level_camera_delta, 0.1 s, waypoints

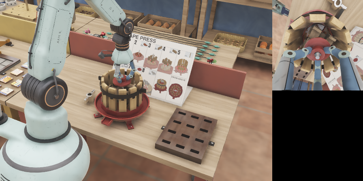R -48 749 1161, 0 100 0, 43 0 90, 33, tips 0 -26 146, 22 14 146, -18 11 146. Base. Camera 946, 1 58 82, 100 -2 0

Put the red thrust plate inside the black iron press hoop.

R500520500500500500485t500528485i467477476m533483477 B500500500
